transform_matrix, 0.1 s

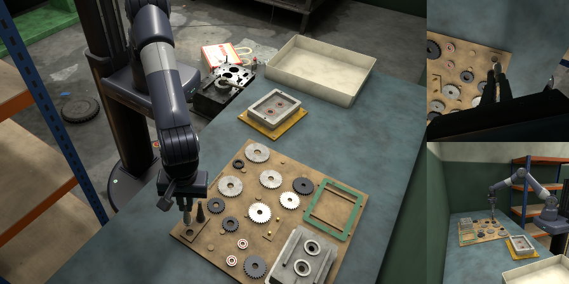R 508 -363 135, 0 0 -100, -85 -53 0, 9. Base. Camera 800 -662 811, -39 56 -73, 82 58 0
matrix: 0.532 -0.847 -0.004 0.508 -0.847 -0.532 0.002 -0.363 -0.004 0.002 -1.000 0.135; gripper: 0.009
base: 0.000 0.000 0.000

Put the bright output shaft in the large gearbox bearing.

matrix: 0.532 -0.847 -0.004 0.472 -0.847 -0.532 0.003 -0.335 -0.005 0.002 -1.000 0.151; gripper: 0.000
